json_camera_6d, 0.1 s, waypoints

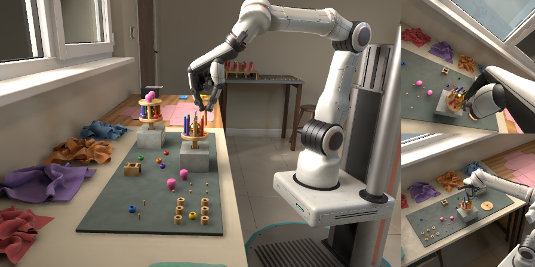R 16 -87 950, -1 95 30, -95 -10 28, 0, tips 21 54 176, 23 78 178, 9 63 89, -14 60 80, -31 59 73. Base. Camera 410, 1 -95 -30
{"arm": {"position": [0.016, -0.087, 0.950], "rotation": [-0.297, 0.282, -0.912, -0.955, -0.099, 0.280], "gripper": 0.000, "thumb": [0.021, 0.054, 0.176], "index": [0.023, 0.078, 0.178], "middle": [0.009, 0.063, 0.089], "ring": [-0.014, 0.060, 0.080], "little": [-0.031, 0.059, 0.073]}, "base": [0.000, 0.000, 0.000]}

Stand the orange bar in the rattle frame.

{"arm": {"position": [0.016, -0.072, 0.954], "rotation": [-0.297, 0.283, -0.912, -0.955, -0.100, 0.280], "gripper": 0.000, "thumb": [0.022, 0.065, 0.173], "index": [0.024, 0.068, 0.174], "middle": [0.009, 0.063, 0.090], "ring": [-0.014, 0.059, 0.081], "little": [-0.030, 0.059, 0.073]}, "base": [0.000, 0.000, 0.000]}
